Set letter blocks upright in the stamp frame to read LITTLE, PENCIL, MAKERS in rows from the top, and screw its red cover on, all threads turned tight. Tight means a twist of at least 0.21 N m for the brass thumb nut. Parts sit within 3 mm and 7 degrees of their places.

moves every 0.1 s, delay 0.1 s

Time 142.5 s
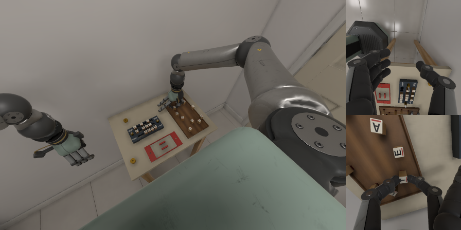C556 R504663378495600497403494477012t500484645i523602630m500514646r477599632e567557351 L404636295500600500447500585051t500535645i523466647m500466647r477466647e369536237 E469556

R500485499i500494505m500483493r500496503
R500477499i500494505r500498502
R498473498500499500500i500493505e500486501
R492476494500491500500e493486503
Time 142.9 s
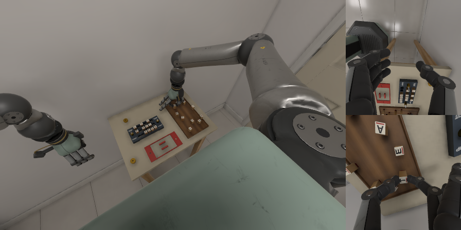C556 R504657378495600497403494477011t500485644i523594637m500513646r477589640e568555351 L404636295500600500447500585051t500535645i523466647m500466647r477466647e369536237 E469556

R484483489499480500500r500499501
R471490483497465500500i500498501r500498501
R461497477496454501500
R456499474496449503500i500497501r500499500e455496504
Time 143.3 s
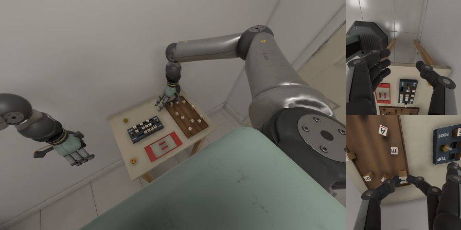C555 R496650374495600494414493449011t500485644i523588640m500513646r477589640e562550353 L403637295500600500447500585051t500535645i523466647m500466647r477466647e369536237 E469556

R456499473495448505500i500496502r500503498e454495503
R457499474495448507500i500495502e455494501
R458500474495449508500i500495503e454495498
R458499474495449509500i500495502
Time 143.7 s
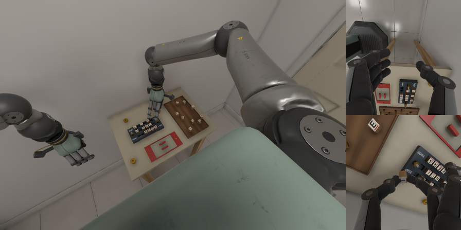C556 R480650364497599485466485407011t500485644i523585642m500513646r477584643e544548353 L404637295500600500447500585051t500535645i523466647m500466647r477466647e369536237 E469556

R459501475495450510500i500495502
R469508481497463508500
R481514488498477506500
R493516494499489503500
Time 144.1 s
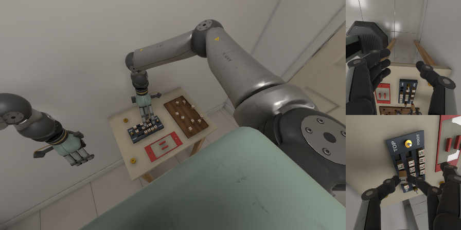C555 R462650354498597476539478410011t500485644i523578645m500513646r477585642e526547351 L404636295500600500447500585051t500535645i523466647m500466647r477466647e369536237 E469556

R500514498
R501509499
R501505499
R501502500
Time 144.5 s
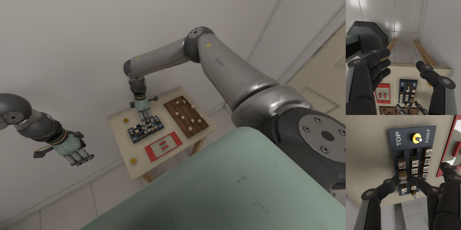C556 R459657351499597474552479417011t500485644i523578645m500513646r477585642e522551349 L404636295500600500447500585051t500535645i523466647m500466647r477466647e369536237 E469556

hold
hold
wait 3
R502499499
hold
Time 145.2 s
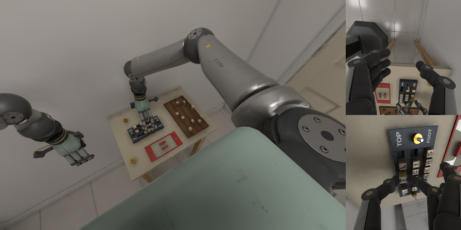C556 R459658352499597474552479417011t500485644i523578645m500513646r477586642e522551349 L404636295500600500447500585051t500535645i523466647m500466647r477466647e369536237 E469556

hold
hold
R501504499
R500508498499499500500
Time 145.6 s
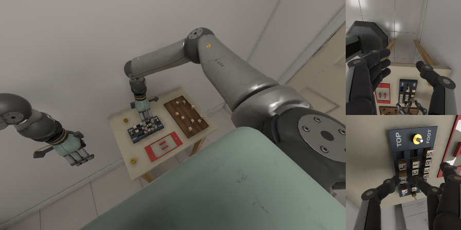C556 R459658352499597474552479417011t500485644i523578645m500513646r477586642e523551349 L404636295500600500447500585051t500535645i523466647m500466647r477466647e369536237 E469556

R500507497
R500504498500500500500
R502501500
R502500502
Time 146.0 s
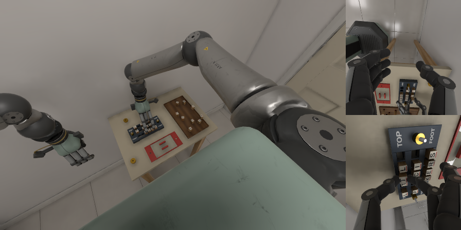C556 R459661351499596474552478418011t500485644i523578645m500513646r477586642e521553349 L404636295500600500447500585051t500535645i523466647m500466647r477466647e369536237 E469556

R502500502
R501500500501500500500
R501500497507500499500
R500500495513500497500
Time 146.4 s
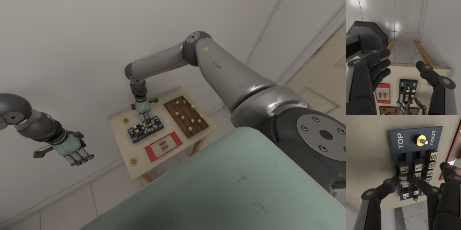C556 R459661352499597476552480417011t500485644i523578645m500513646r477586642e521553349 L404636295500600500447500585051t500535645i523466647m500466647r477466647e369536237 E469556

R500499494514500497500
R500500494512500498500
R501501497507500499500
R501503498503500499500
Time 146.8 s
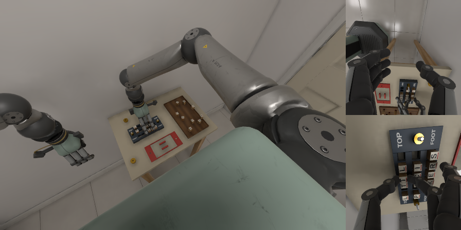C555 R459662350503600494552493415011t500485644i523578645m500513646r477586642e520551349 L404636295500600500447500585051t500535645i523466647m500466647r477466647e369536237 E469556

hold
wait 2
Rt500509497m500487495r500502499
Rt500503499m500495499r500501500
Rt500499500m500501500
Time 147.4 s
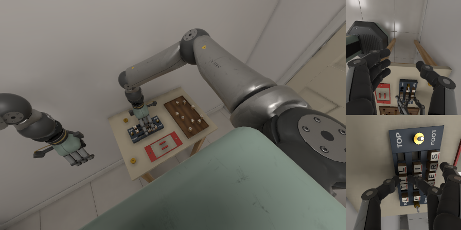C555 R459662350504600495552494415011t500485644i523578645m500513646r477586642e519551348 L404636295500600500447500585051t500535645i523466647m500466647r477466647e369536237 E469556

Rr500499500
Rt500499500
Rm500501500
Rt500498500i500502499m500502500r500504497
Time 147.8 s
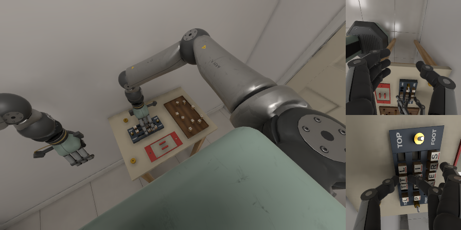C556 R459662350504600495552494415014t500483645i523578645m500515646r477584643e519551348 L404636295500600500447500585051t500535645i523466647m500466647r477466647e369536237 E469556

Rm500503500
Rt500498499
Rm500503500
R501498499
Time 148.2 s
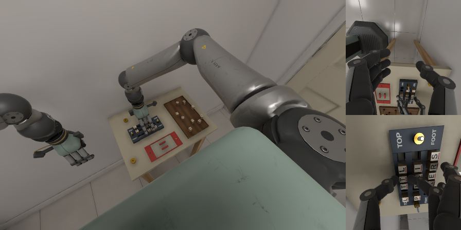C556 R459662350504600495552494415016t500481645i523579644m500515645r477581645e519551348 L404636295500600500447500585051t500535645i523466647m500466647r477466647e369536237 E469556

R501492499t500500501m500504501
R502484501500501500500t500501500
R509479507500505500500t500500501i500508496m500501501r500506496
R520480513500510500500i500515491r500512492e520488506
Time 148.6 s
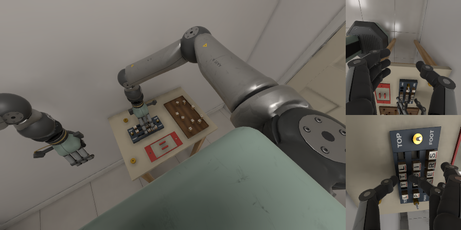C556 R459659350504600495551494414020t500481644i523579644m500519646r477581645e520549348 L404636295500600500447500585051t500535645i523466647m500466647r477466647e369536237 E469556

R534488523500517500500t500499500i500516490r500518487e532492509
R544496532500523500500t500499500i500514490r500515489e539498509
R549499536500526500500i500510493r500510493
R550500536501527500500i500505496
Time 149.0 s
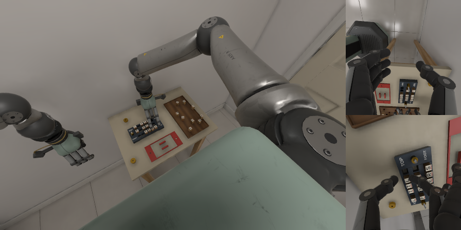C555 R469654358503600495534494406021t500480645i523594636m500519647r477590639e534545352 L404636295500600500447500585051t500535645i523466647m500466647r477466647e369536237 E469556

R550500536501527500500i500503498r500504497
R547499535500526500500r500504497
R548499535500526500500r500504496
R546500533500525500500r500504496e528502499
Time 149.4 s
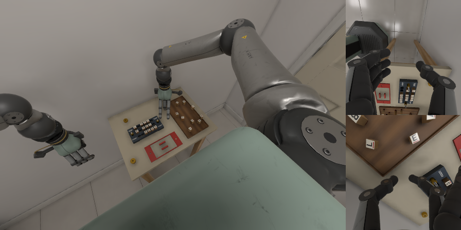C556 R492654376500600494489494401021t500480645i523602629m500519647r477597634e552547354 L404637295500600500447500585051t500535645i523466647m500466647r477466647e369536237 E469556

R536505524500519500500
R522509515500512500500r500507494
R509508506
R502505501
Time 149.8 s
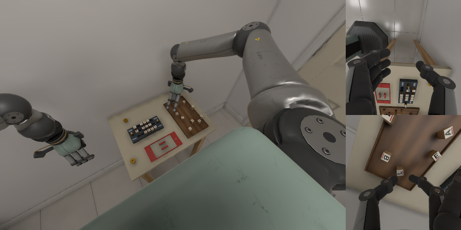C556 R507656387498600494461494408021t500480645i523602630m500519647r477598634e562549353 L403636295500600500447500585051t500535645i523466647m500466647r477466647e369536237 E469556

R500501499501500499500r500502498
hold
R500499498500500500500
hold
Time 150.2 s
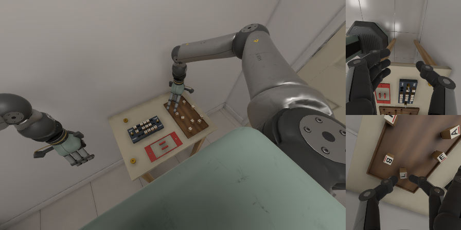C556 R508658388499600495460495409021t500480645i523602630m500519647r477603629e562550353 L404637295500600500447500585051t500535645i523466647m500466647r477466647e369536237 E469556

R500500499
R499505499
R499511499
R500511499
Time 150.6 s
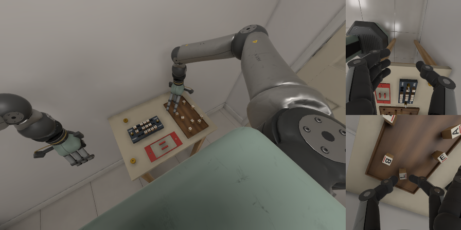C556 R508659388498600494460494409021t500480645i523602630m500519647r477603629e561550353 L404637295500600500447500585051t500535645i523466647m500466647r477466647e369536237 E469556

R500507499
R500503498
hold
hold
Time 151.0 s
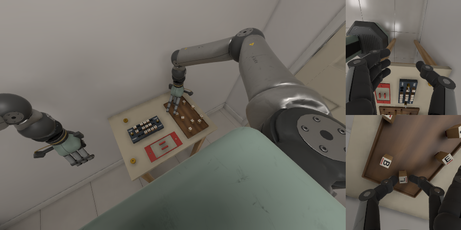C556 R508663387499600494460494409021t500480645i523602630m500519647r477603629e560553353 L404637295500600500447500585051t500535645i523466647m500466647r477466647e369536237 E469556

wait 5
Rt500503500m500497500
Rt500505500m500495500
Rm500495500
Rt500505500m500495500
Rt500501500m500498500
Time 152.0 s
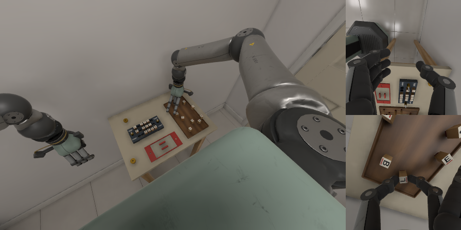C556 R508663387498600494460494409014t500483645i523602630m500515647r477603629e560553353 L404637295500600500447500585051t500535645i523466647m500466647r477466647e369536237 E469556

Rt500505498i500499501m500491496r500497502
Rt500509496i500496504m500484493r500494505
Rt500512495i500493506m500481491r500494505
R500495499i500493506r500494505
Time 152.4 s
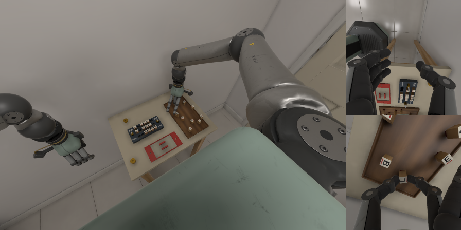C556 R508663387498600494460494409011t500484645i523601631m500513646r477600631e560553353 L404637295500600500447500585051t500535645i523466647m500466647r477466647e369536237 E469556

R500489499t500512495i500493505m500481492r500494505
R500481499i500493505r500493505
R500474499r500493504
R496473495499497500500i500494504m500482492r500493504
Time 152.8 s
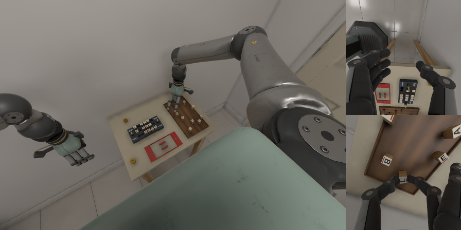C556 R508659387498600494460494409010t500485644i523592638m500513646r477593637e561550353 L404637295500600500447500585051t500535645i523466647m500466647r477466647e369536237 E469556

R488479487498491500500r500493504
R477487475497483501500r500493504e486491502
R464494463495474503500i500498501r500493504e475493502
R458498457494468504500
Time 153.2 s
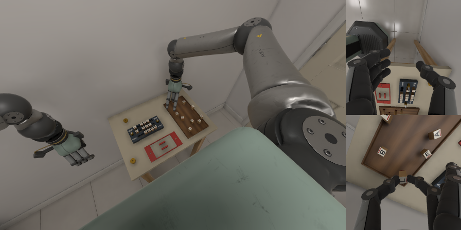C556 R504650384499600492469492405010t500485644i523587641m500513646r477585641e560545353 L403636295500600500447500585051t500535645i523466647m500466647r477466647e369536237 E469556

R455499454493466505500i500499501r500496502
R456500454493467505500i500498501
R456500455493467506500i500499500
R463504461494472507500i500501499
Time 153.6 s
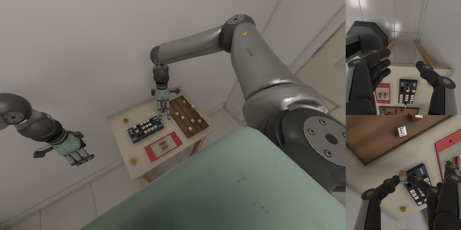C556 R484650363499598481522482404010t500485644i523585642m500513646r477579645e547544353 L404636295500600500447500585051t500535645i523466647m500466647r477466647e369536237 E469556

R476511473496482505500i500499500r500499500
R487516485498490503500i500497501
R496515494
R501512498i500496502
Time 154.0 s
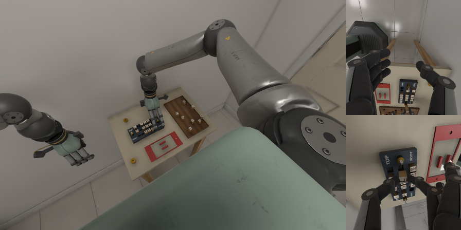C555 R472653351499597475550479416010t500485644i523584643m500513646r477578645e536548353 L404636295500600500447500585051t500535645i523466647m500466647r477466647e369536237 E469556

R501507500i500496502
R501503500500500500500
hold
hold
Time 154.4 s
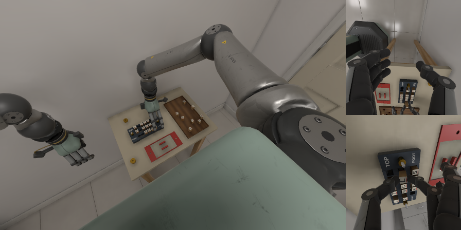C556 R472658350499597474552479417010t500485644i523579645m500513646r477577645e535550352 L404636295500600500447500585051t500535645i523466647m500466647r477466647e369536237 E469556

R500504498e494501500
R500509497
R500507497
R501504498
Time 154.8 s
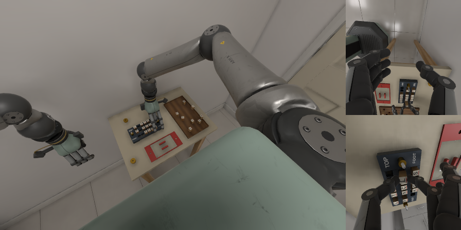C556 R471659350499597474552478417010t500485644i523578645m500513646r477577645e534551352 L404636295500600500447500585051t500535645i523466647m500466647r477466647e369536237 E469556

R501501501500500500500
R501500502
R501500502
R501500500501500500500
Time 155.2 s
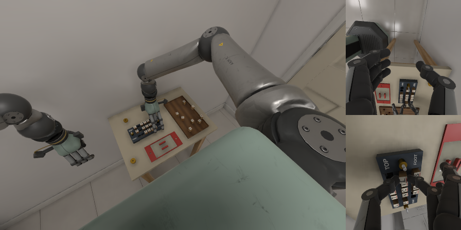C556 R471661350499597474552478417010t500485644i523578645m500513646r477577645e534551352 L404636295500600500447500585051t500535645i523466647m500466647r477466647e369536237 E469556

R501500497507500499500
R500499495513500497500
R500499494514500497500
R500500494512500498500
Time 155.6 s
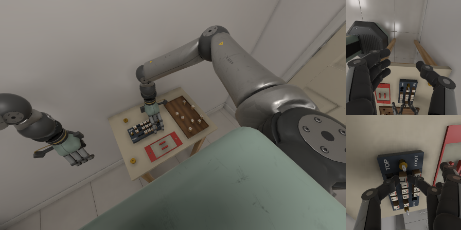C556 R472662350500598481552483416010t500485644i523578645m500513646r477577645e533550352 L404636295500600500447500585051t500535645i523466647m500466647r477466647e369536237 E469556

R500501496507500499500
R500502498503500499500
R501502499
hold
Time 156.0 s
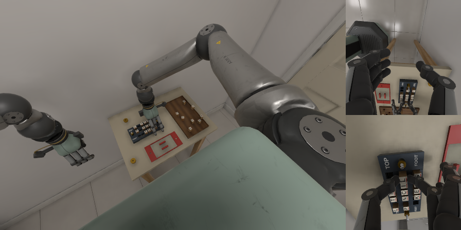C555 R471662349503600495551494414010t500485644i523578645m500513646r477577645e531550352 L404636295500600500447500585051t500535645i523466647m500466647r477466647e369536237 E469556

hold
hold
Rt500506498m500491497
Rt500499500m500499500
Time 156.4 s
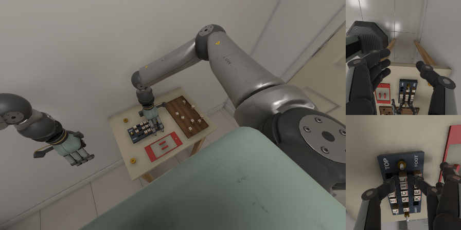C556 R471663348504600495551494414010t500485644i523578645m500513646r477577645e530550352 L404636295500600500447500585051t500535645i523466647m500466647r477466647e369536237 E469556

Rm500501500
hold
Rt500500499m500501500
Rt500499500m500502500
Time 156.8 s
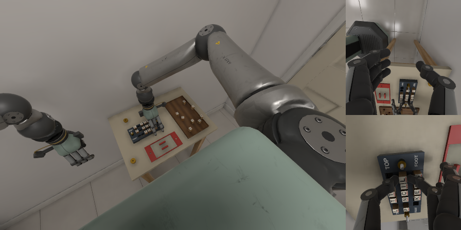C556 R471663349504600495551494414014t500483645i523578645m500514646r477577645e531550352 L404637295500600500447500585051t500535645i523466647m500466647r477466647e369536237 E469556

Rt500497500m500504500
hold
Rm500505500
Rt500500499
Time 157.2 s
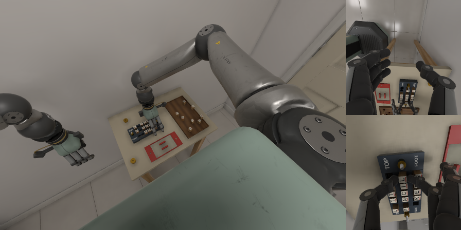C556 R471663348504600495551494414017t500481645i523578645m500515646r477577645e531550352 L404636295500600500447500585051t500535645i523466647m500466647r477466647e369536237 E469556

R501495499t500501500m500505501
R501488499
R506482500i500502499r500502499
R516479503t500499500i500513493m500500501r500512494
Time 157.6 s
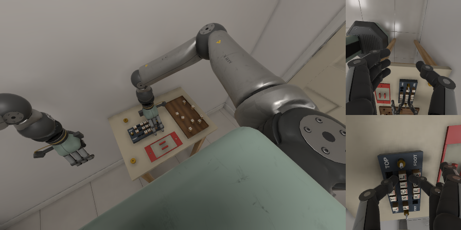C556 R471661348504600495551494414020t500481644i523578645m500518646r477577645e531548352 L404637295500600500447500585051t500535645i523466647m500466647r477466647e369536237 E469556

R532483505i500514492m500499500r500514492
R548492507500501500500i500514492r500514492e543489504
R558498509i500513491r500513491
R560499509i500510492r500510492
